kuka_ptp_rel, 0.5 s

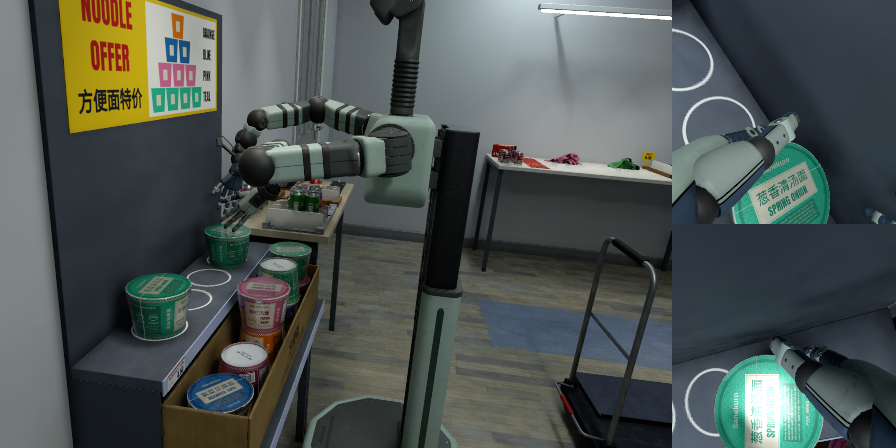R joints 103 32 69 81 51 -27 31, 551 -72 397, -23 86 -46, 41 -34 -85, 36, tips 58 74 73, 28 118 84, 4 127 88, -19 120 84. L joints 82 26 90 121 69 55 94, 497 -10 398, 58 -77 -27, -41 -56 72, 34, tips 58 -73 73, 28 -116 86, 5 -124 91, -19 -119 84. Torso joints 790. Base. Camera 57 1338 773, 11 -95 -29, -99 -13 7

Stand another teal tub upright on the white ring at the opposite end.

R: PTP_REL {A1 -1.97, A2 0.20, A3 -0.62, A4 0.04, A5 -1.67, A6 1.30, A7 -0.55}
R: GRIP(36.0)
L: PTP_REL {A1 -2.08, A2 -0.51, A3 -1.98, A4 -0.57, A5 -3.26, A6 2.83, A7 -2.16}
L: GRIP(34.7)
SET_base({forward -0.1, left -0.5, turn_left -0.03})
